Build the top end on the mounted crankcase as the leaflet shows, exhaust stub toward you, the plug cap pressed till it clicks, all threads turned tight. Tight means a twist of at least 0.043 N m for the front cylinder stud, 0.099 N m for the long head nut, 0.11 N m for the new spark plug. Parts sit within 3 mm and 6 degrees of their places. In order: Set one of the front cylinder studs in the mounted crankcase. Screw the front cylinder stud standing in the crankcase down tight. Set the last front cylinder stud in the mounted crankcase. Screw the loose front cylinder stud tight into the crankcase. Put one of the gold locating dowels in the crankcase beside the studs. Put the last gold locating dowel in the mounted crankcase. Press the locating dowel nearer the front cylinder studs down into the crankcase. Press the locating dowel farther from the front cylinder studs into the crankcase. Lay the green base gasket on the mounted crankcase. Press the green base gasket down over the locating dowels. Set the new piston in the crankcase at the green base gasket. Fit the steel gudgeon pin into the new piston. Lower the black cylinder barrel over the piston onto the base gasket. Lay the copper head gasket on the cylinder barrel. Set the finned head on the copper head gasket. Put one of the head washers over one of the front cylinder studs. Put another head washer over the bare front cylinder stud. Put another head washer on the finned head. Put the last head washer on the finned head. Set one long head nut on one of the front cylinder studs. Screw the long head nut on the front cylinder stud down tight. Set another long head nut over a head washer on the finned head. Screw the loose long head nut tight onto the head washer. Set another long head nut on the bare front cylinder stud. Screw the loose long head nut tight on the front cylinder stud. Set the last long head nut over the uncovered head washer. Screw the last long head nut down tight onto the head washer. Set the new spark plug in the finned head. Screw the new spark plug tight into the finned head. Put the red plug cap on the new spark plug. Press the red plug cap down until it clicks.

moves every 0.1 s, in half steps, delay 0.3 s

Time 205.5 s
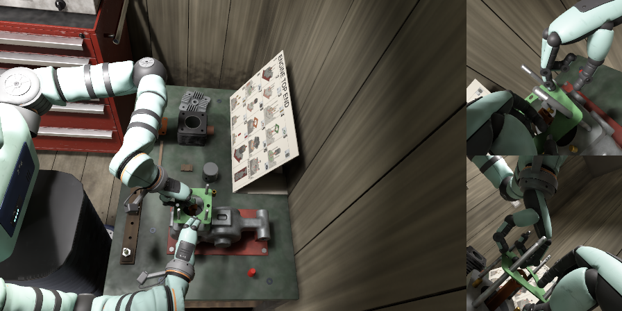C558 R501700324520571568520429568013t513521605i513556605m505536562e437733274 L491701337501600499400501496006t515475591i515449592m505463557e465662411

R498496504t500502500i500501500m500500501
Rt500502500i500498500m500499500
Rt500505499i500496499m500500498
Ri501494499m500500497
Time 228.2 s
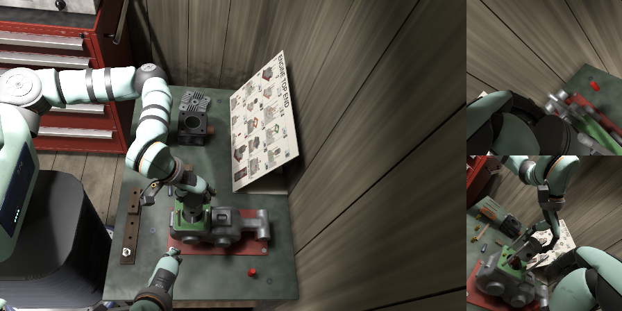C558 R490677290507598520534479592050t512497605i513582605m506537562e452700235 L500692337500600498400500497045t513490605i518432605m504433605e465666409

L497506501
L497506501
L497506501
L497508501
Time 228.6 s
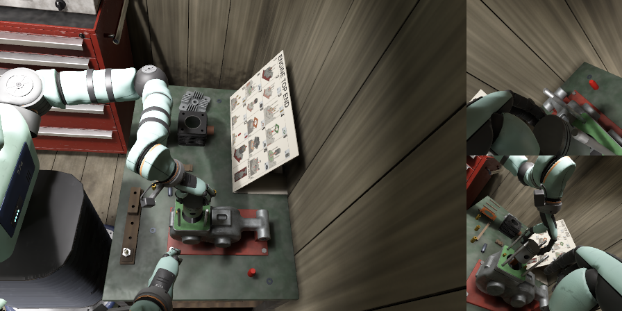C558 R490677290507598520534479592050t512497605i513582605m506537562e452700235 L500694337500600498400500497045t513490605i518432605m504433605e465668409

L497508501
L495506502
L495504502
L497502501
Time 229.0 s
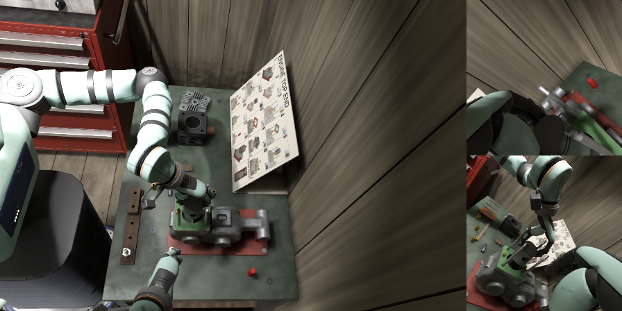C558 R490677290507598520534479592050t512497605i513582605m506537562e452700235 L500697337500600498400500497045t513490605i518432605m504433605e465670409

hold
L499496502
hold
hold
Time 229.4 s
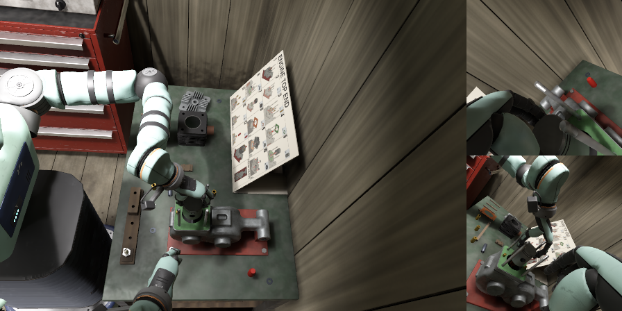C558 R490677290507598520534479592050t512497605i513582605m506537562e452700235 L500698337500600498400500497045t513490604i517432605m504433605e465670409

hold
hold
hold
hold
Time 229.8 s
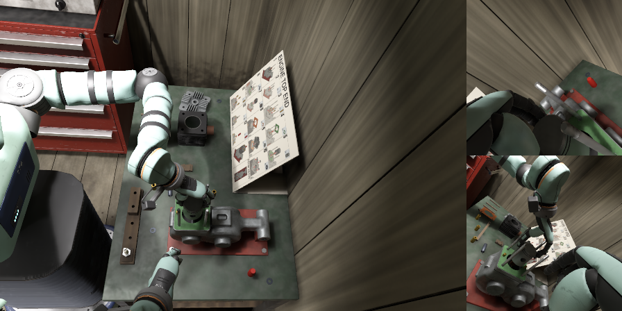C558 R490677290507598520534479592050t512497605i513582605m506537562e452700235 L500698337500600498400500497045t513490604i517432605m504433605e465670409

L497500501t500484498i499511499m500506499
Lt500494500i500504500m500502500
Lt500501500i500499500m500499500
Lt500501500i500499500m500499500
Lt500501500i500498500m500498500
Lt500502500i500498500m500497500
Lt500505500i500494500m500494500
Lt500507500i500492500m500491500
Li500494500m500493500
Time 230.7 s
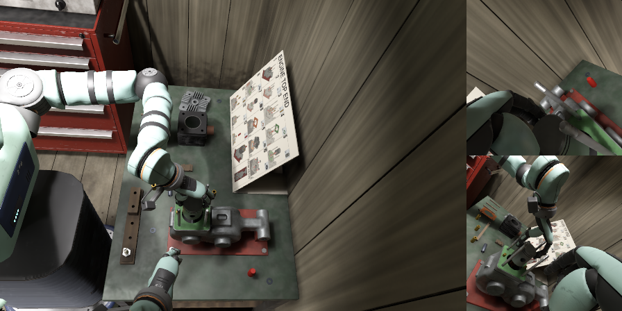C558 R490677290507598520534479592050t512497605i513582605m506537562e452700235 L500698337500600498400500497050t513493605i518430605m503431606e465670409

Lt500503500
hold
hold
L497478501
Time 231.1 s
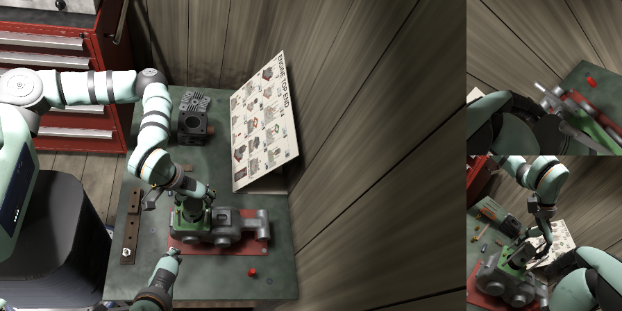C558 R490677290507598520534479592050t512497605i513582605m506537562e452700235 L500698337500600498400500497064t513499605i518423606m503423606e465670409

L497460501
L495450502t500499500
L497446503
L499446502
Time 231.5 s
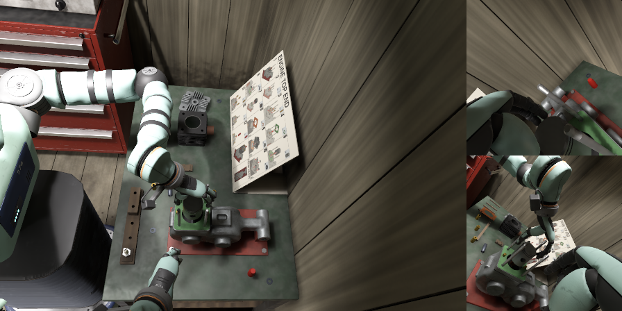C558 R490677290507598520534479592050t512497605i513582605m506537562e452700235 L500694337500600498400500497064t513500605i518423606m503422606e465667409

L497452501
L497472501
L497490501
hold
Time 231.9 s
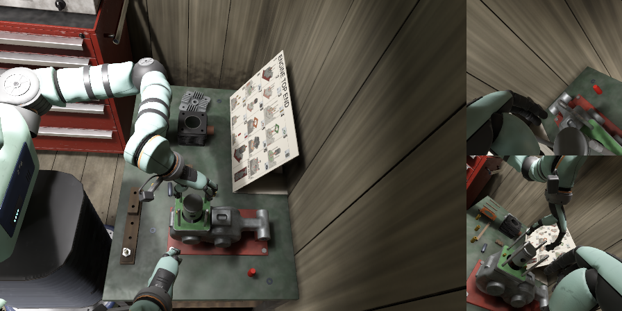C558 R490677290507598520534479592050t512497605i513582605m506537562e452700235 L500683337500600498400500497064t513499605i518423606m503422606e465659408

hold
Li500499500m500501500
Lt500503500i499496500m500511498
Lt500507500i497492500m501530485
Lt500510499i496490499m501536469
Lt500509498i496493498m502529460
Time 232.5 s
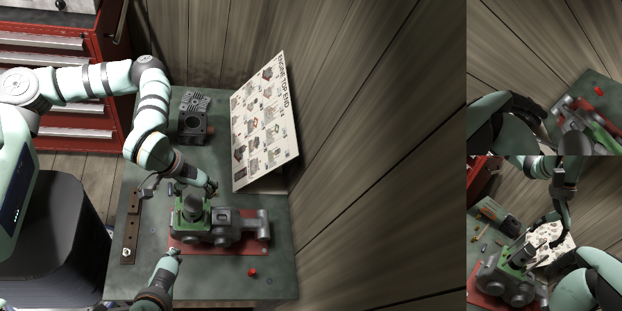C558 R490677290507598520534479592050t512497605i513582605m506537562e452700235 L500682336500600498400500497064t513499605i517421606m503425605e465658408

hold
Lt500503499
hold
Lm500500499
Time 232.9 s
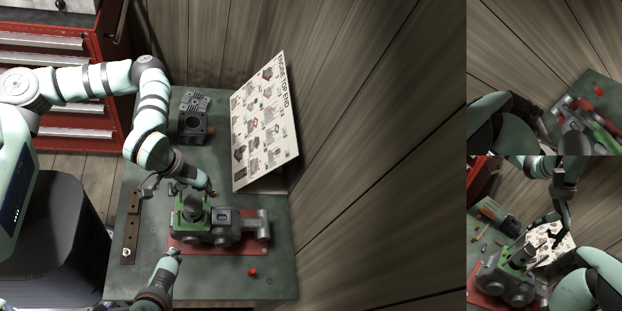C558 R490677290507598520534479592050t512497605i513582605m506537562e452700235 L500682336500600498400500497058t513509603i513414605m505462567e465658408

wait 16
L503482528496500500500t500491501i500505500e497510518
L512468553492500499500t500487497i500511493e489514545
L517476573488498497500t500484490i500511491e484526563
L516496579488498497500t500487487i500508488
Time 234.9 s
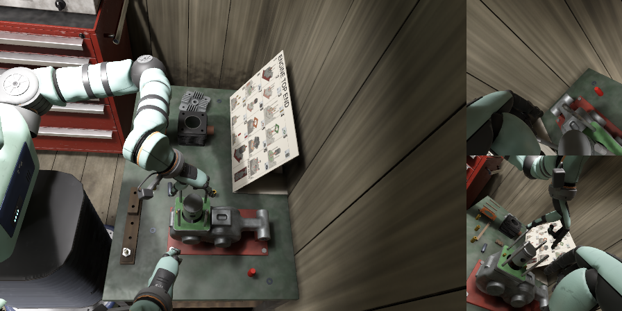C558 R490677289507598520534479592050t512497605i513582605m506537562e452700235 L500682337500600498400500497059t512511603i513414605m505463563e465659410

L509522574488498497500t500490489i500507489
L497546562488498497500t501489494i501510494
L477572549486498496500t501489498i501510497
L460590537486496498500t500496500i500500499e455588559
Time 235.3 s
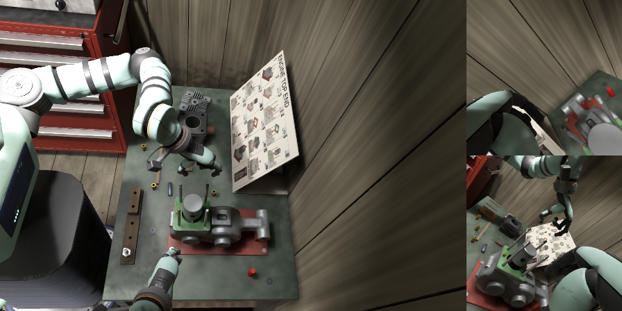C558 R490677290507598520534479592050t512497605i513582605m506537562e452700235 L504680352502599489400502496034t513493594i513428596m505463563e460666425

L452596531486496498500t500494499i500502499m500500498
L452596531485498495500t501500500i500504500m499500500
L452596531484498497500t501500500i501505500
L452598531486496498500t501500500m500500501
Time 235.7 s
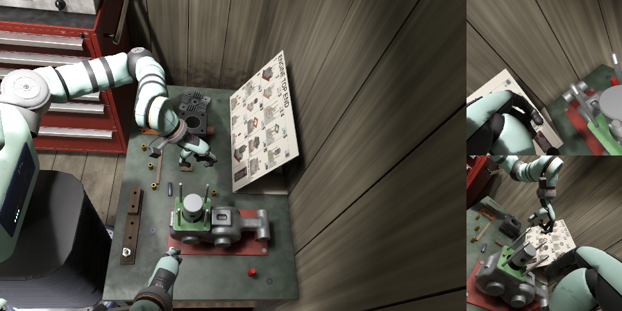C558 R490677290507598520534479592050t512497605i513582605m506537562e452700235 L499697362505597478400503493021t513483591i513436592m505463563e450683438

L452598531486496498500t500498499i501503499m501500500
L452598531484498497500t500493498i501507497m501500497
L453596532485498495500t499500500i500501500m500501500
L454592530486498496500t500501501i500498501m500500501
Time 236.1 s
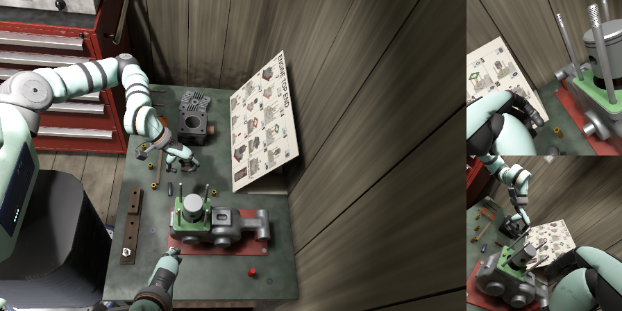C558 R490677290507598520534479592050t512497605i513582605m506537562e452700235 L489719368508594467401505491017t514482590i514440591m505463562e432700449

L463576525490498498500i499496502
L473554517492498499500
L485526509
L495506502
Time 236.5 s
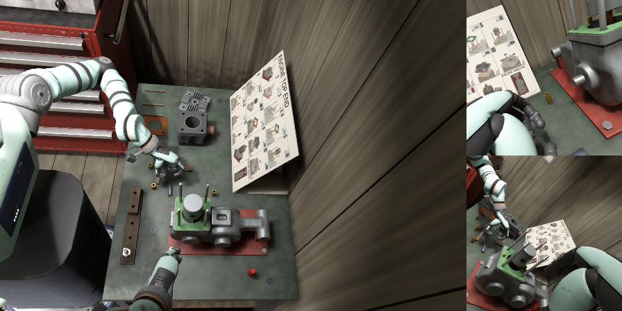C558 R490677290507598520534479592050t512497605i513582605m506537562e452700235 L479739375511589457401507489014t514480590i515442591m505464562e410710455

hold
hold
hold
hold
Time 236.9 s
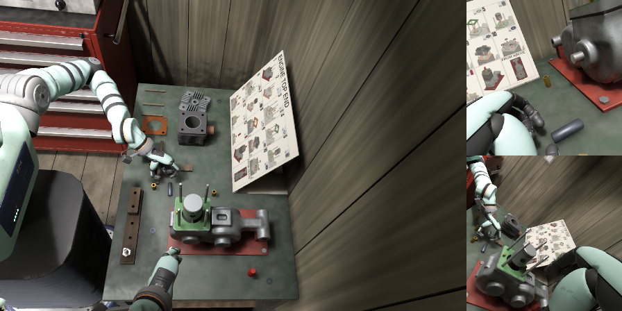C558 R490677290507598520534479592050t512497605i513582605m506537562e452700235 L476745376512588454401507488016t514481591i514441592m506463563e406711456

hold
L499498497
hold
L501496498
L500496500
hold
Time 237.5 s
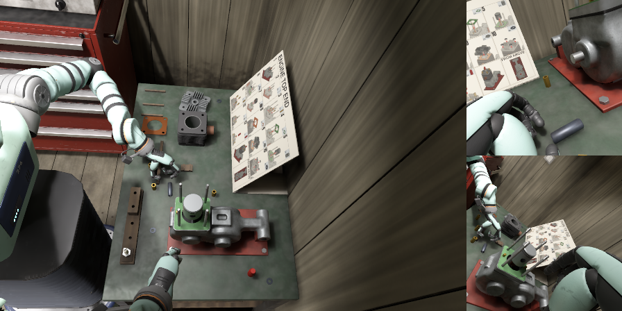C558 R490677290507598520534479592050t512497605i513582605m506537562e452700235 L476745376512588454401507488016t514481591i514441592m506463563e406712455

L501498498
L512508488
L522520479
L516528483
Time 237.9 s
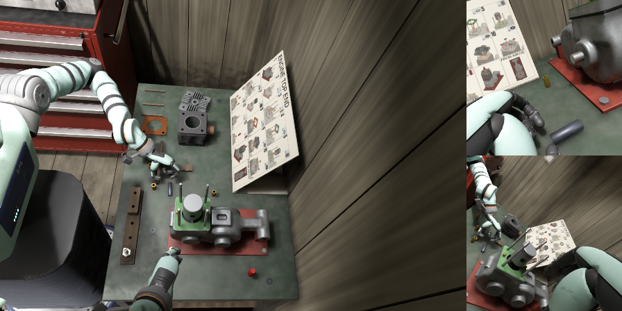C558 R490677290507598520534479592050t512497605i513582605m506537562e452700235 L477745376512588454401507488016t514481591i514441592m506463563e407712455

L504530495
L497518501
hold
L497500501t497500500
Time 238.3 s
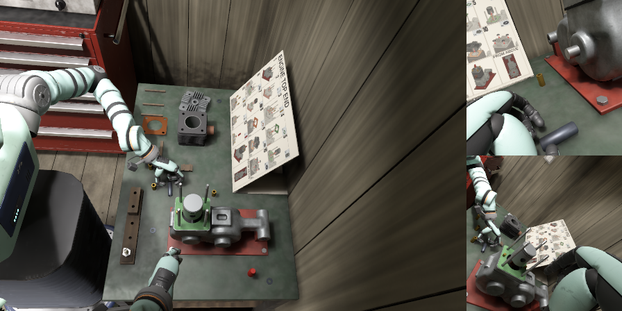C558 R491677290507598520534479592050t512497605i513582605m506537562e452700235 L480751373511588454401507488016t515481591i514441592m506463563e408717451

Lt498497500i501503500
Lt499495500i501505500
hold
Lt498496500i500505500
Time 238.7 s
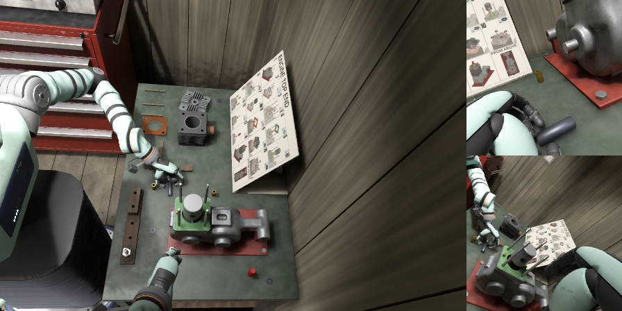C558 R490677290507598520534479592050t512497605i513582605m506537562e452700235 L480752373511588454401507488015t516480591i514441592m506463563e408717451

Li500505500
Lt498498500i500505500
Lt498498500i501505500
Lt498497500i501505500
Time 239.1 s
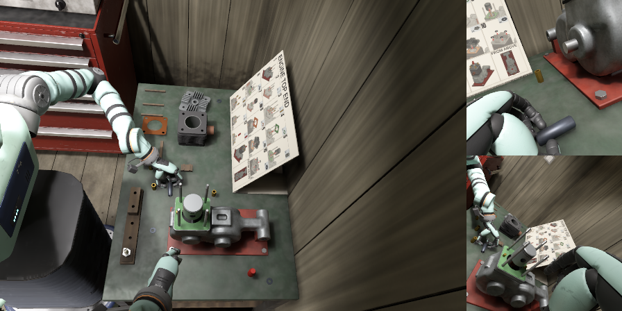C558 R490677290507598520534479592050t512497605i513582605m506537562e452700235 L480752373512588454401507488008t517476591i515447592m506463563e408717451

Lt498501499i500501499
Lt498498498i500503498m500500498
Lt499496497i501505496m500500497
Lt499495498
Lt499494498i501506497m500500497
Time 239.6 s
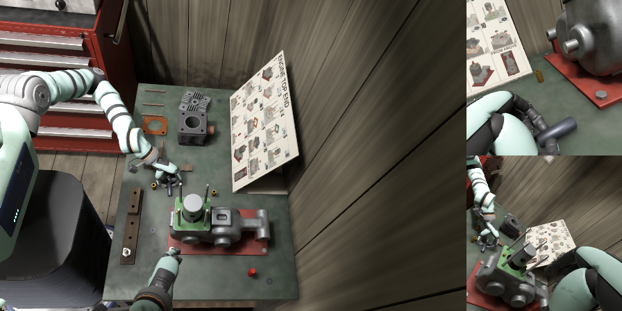C558 R490677290507598520534479592050t512497605i513582605m506537562e452700235 L480752373512588454401507488005t517475591i515450592m506463563e408717451

Li501506498m500500497
hold
Lm500500497
hold
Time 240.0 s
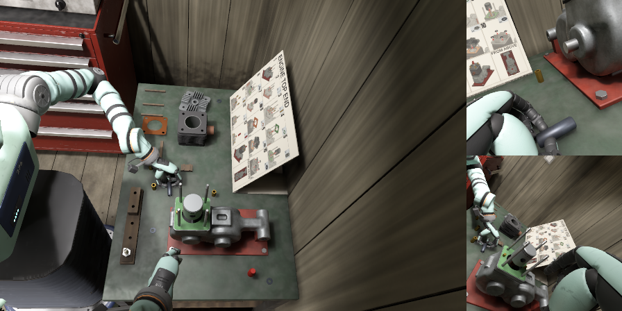C558 R490677290507598520534479592050t512497605i513582605m506537562e452700235 L480752373512588454401507488004t517474590i515451591m506463559e408717451

L497494501
L501472498m500500498
L504444495
L509422489498502499500t500497499i501504498m500500498
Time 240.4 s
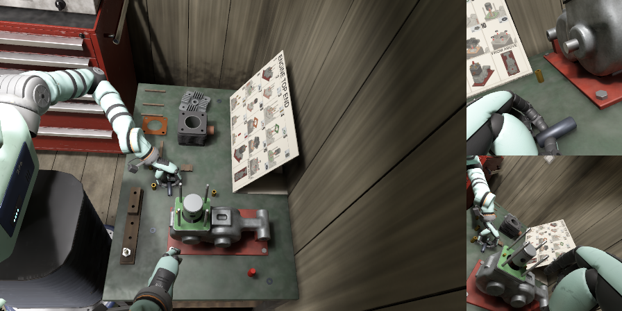C558 R490677290507598520534479592050t512497605i513582605m506537562e452700235 L480752373511588455401507488004t516474590i515451592m506463556e408717451

L514410482498504499500m500499499
L517406481500504500500
L520404480500504500500t500496498i500505497m500499499
L518404479500506500500t501495498
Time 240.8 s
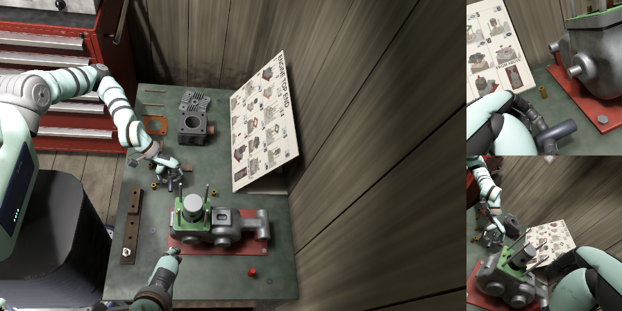C558 R490677290507598520534479592050t512497605i513582605m506537562e452700235 L483737371511588454401507489004t515474590i516451592m506463554e416712452

L517404481t501494498i501506497
L520406480500504500500
L524410475500504500500t500493497i501507497
L536432461500506500500
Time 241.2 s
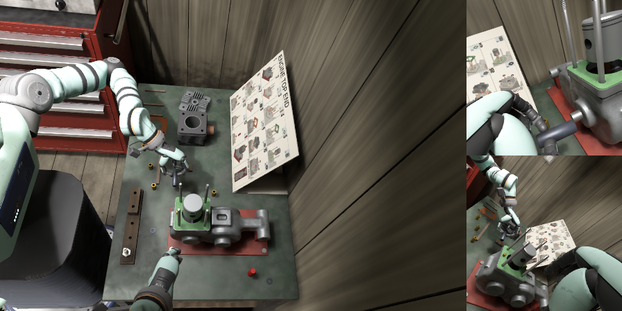C558 R490677290507598520534479592050t512497605i513582605m506537562e452700235 L487716366510588454401507492005t516474591i515451592m506462553e429701450

L548458449
L547492453498504499500
L535516465
L516516483
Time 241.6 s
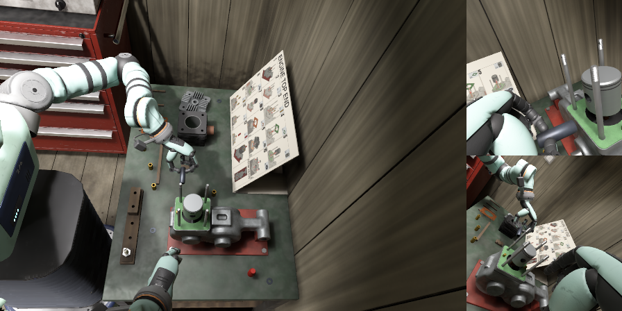C558 R490677290507598520534479592050t512497605i513582605m506537562e452700235 L495702358508588454400506496005t515474591i515452592m506462553e443693442

L502506496501500498500
Lt501494498i501506497
Lt501496499i501504498
Lt501497499m500501501
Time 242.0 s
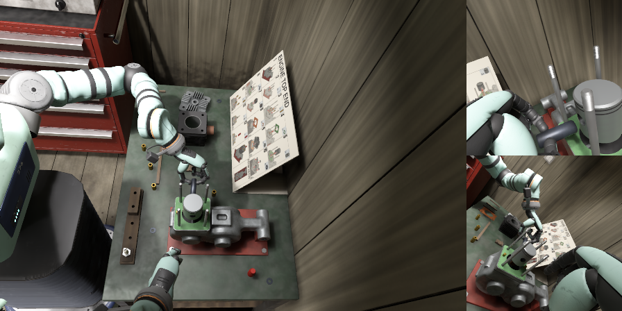C558 R490677290507598520534479592050t512497605i513582605m506537562e452700235 L500705353507588453400507497005t515474591i515452592m506462553e446696437

Lm500501502
L498496499498500499500
L499494497487498499500m500500502
L498494495478498499500
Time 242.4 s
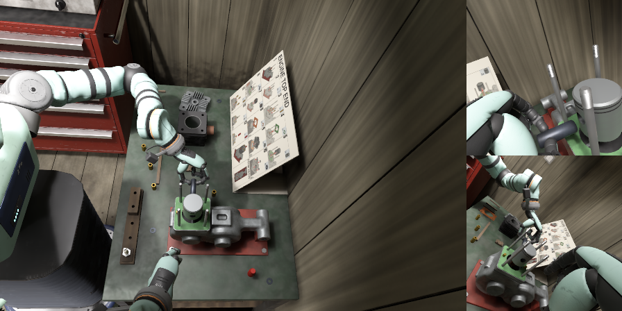C558 R490677290507598520534479592050t512497605i513582605m506537562e452700235 L500705353507588453400507497004t516474591i515452592m506463554e446696437

L497496497485498500500
L498496499494498499500
hold
L498498499
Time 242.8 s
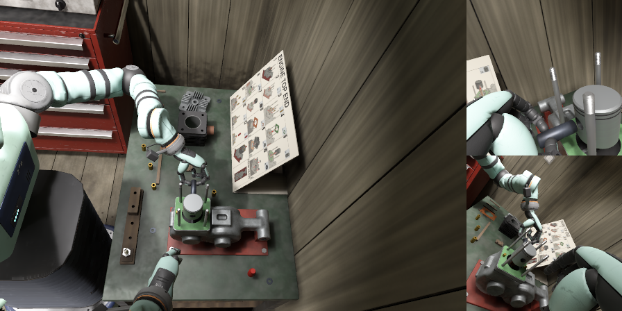C558 R490677290507598520534479592050t512497605i513582605m506537562e452700235 L500704352508583445400507495004t516474591i516452592m506463556e444699438

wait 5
L496498500
hold
L497496501
hold
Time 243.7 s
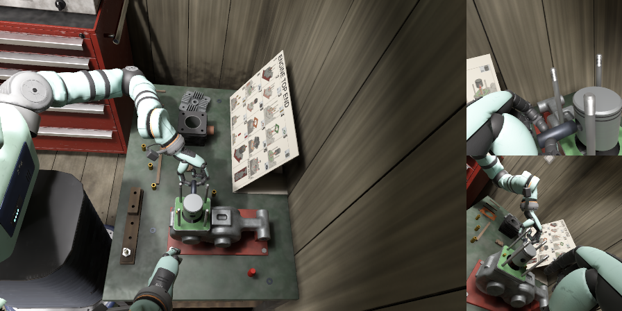C558 R490677290507598520534479592050t512497605i513582605m506537562e452700235 L500704352509582444400507495004t516474591i516452592m506463556e444700438

hold
L498496495
L500496491
L500496491
L498496490
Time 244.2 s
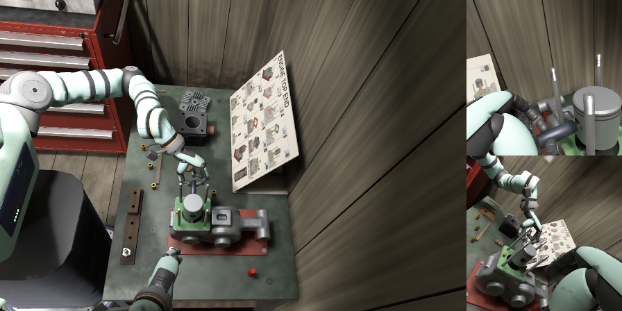C558 R490677290507598520534479592050t512497605i513582605m506537562e452700235 L500704352509582444400507495004t516474591i516452592m506463556e444699438

L498496490500502500500
L498496490
L498496490
L497496492
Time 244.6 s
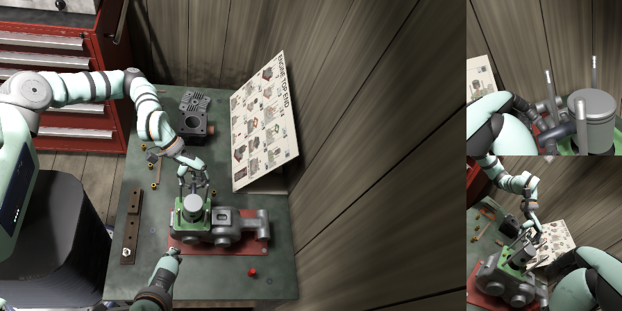C558 R490677290507598520534479592050t512497605i513582605m506537562e452700235 L500704350508583444400507495004t516474591i516452592m506463556e446699436

hold
L498498499
hold
hold
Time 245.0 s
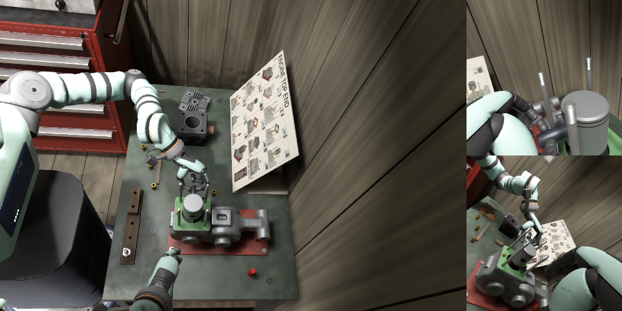C558 R490677290507598520534479592050t512497605i513582605m506537562e452700235 L500704348508583444400507495004t516474591i516452592m506463556e446700435

hold
Lt500498499i500502499
Lt499500500i500501500
Lt500501500i500499500
Lt500502500i500498500
Lt500503500i500497500
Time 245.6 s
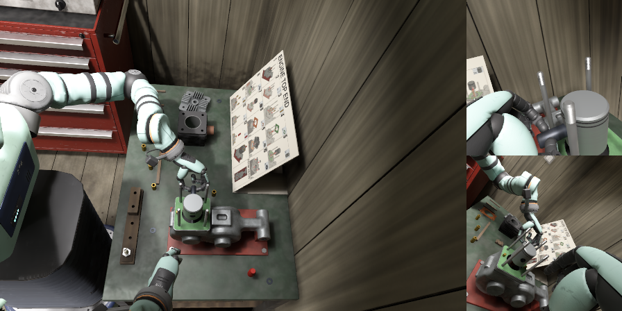C558 R490677290507598520534479592050t512497605i513582605m506537562e452700235 L501704348508583444400507495005t516474591i515452592m506463556e446700435

Lt499505500i499493500m500500501
Lt499505500i499492500m500501504
Lt499502499i499494499m500500505
Lm500500505
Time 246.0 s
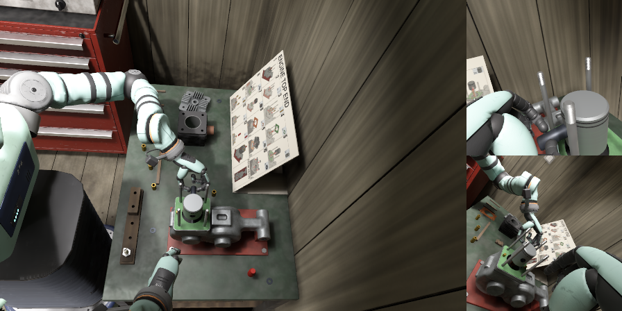C558 R490677290507598520534479592050t512497605i513582605m506537562e452700235 L501704348508583444400507495009t516477591i515448592m506463556e446700435

hold
L497488503
L497476507
L497464518502504496500
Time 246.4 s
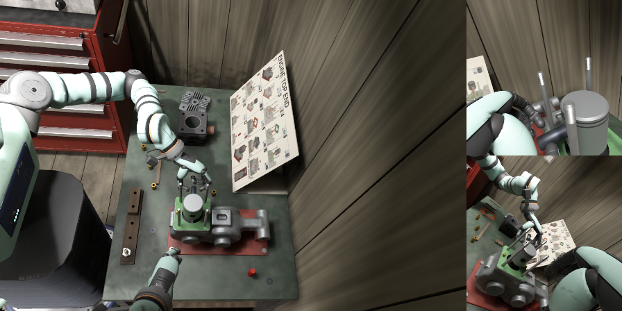C558 R490677290507598520534479592050t512497605i513582605m506537562e452700235 L501704348508583444400507495014t515479590i514442591m506463561e446700435

L496456533504510491500
L496450533506524481500t499506500i499494500
L498448521509540469500t498511501i499488500
L498450506512550462500t498516506i498484506
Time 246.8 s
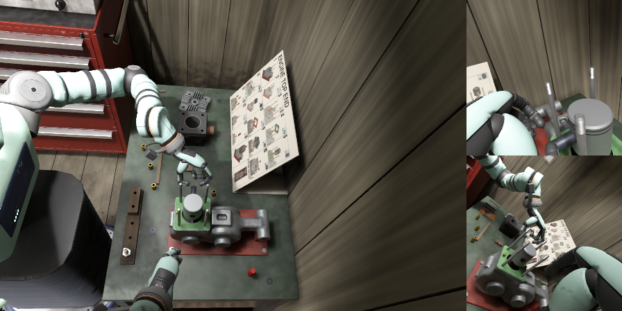C558 R490677290507598520534479592050t512497605i513582605m506537562e452700235 L500698352509583445400510499014t515479590i514442591m506463562e446695438

L497450497513552460500t499516511i499482512
L498458490509552460500t501515512i500486512
L498468484506550461500t501508509e501522487
L496490483500550461500t500503504e498544480
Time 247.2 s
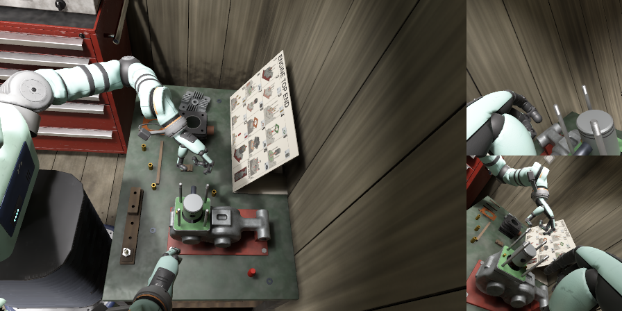C558 R490677290507598520534479592050t512497605i513582605m506537562e452700235 L500687354512585449412534534037t513494596i512426598m506463562e443693442

L497516486491552461500t499501501i500501501e486568477
L499536493484552462500e482582466
L502542496479552463500e481584453
L501542498480548465500t500501500e490570443
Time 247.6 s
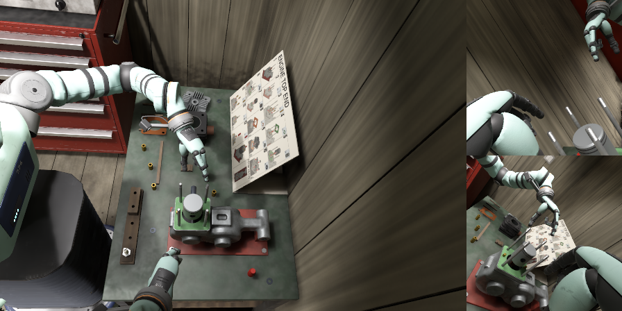C558 R490677290507598520534479592050t512497605i513582605m506537562e452700235 L500685351516580442445556562049t513502604i513418605m506463562e442701439

L497536497483542469500
L497524497488530477500
L497508497494514489500
hold
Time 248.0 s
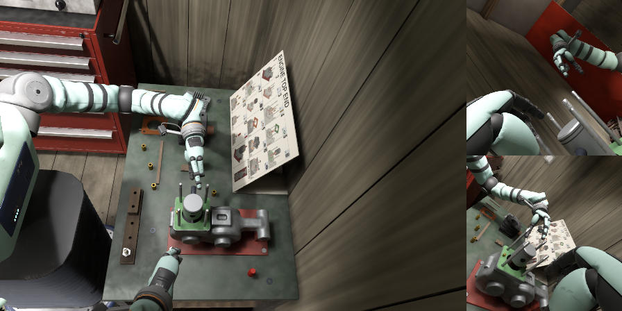C558 R490677290507598520534479592050t512497605i513582605m506537562e452700235 L500694350511567426485575565050t513503604i513419605m506463562e439717429

L497498501
hold
hold
hold
L498498490
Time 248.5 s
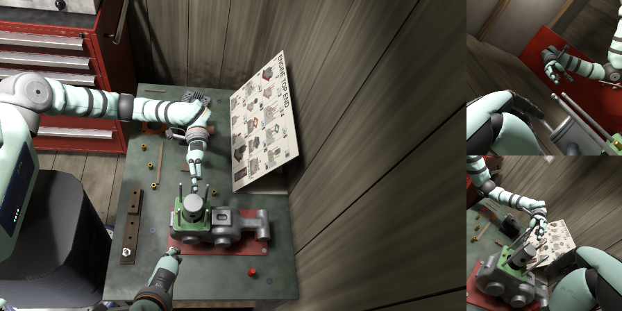C558 R490677290507598520534479592050t512497605i513582605m506537562e452700235 L500695349509564424492577564050t513503604i513419605m506463562e439718426

L499498482
L499496482
L498494484
L496494485
L497494486
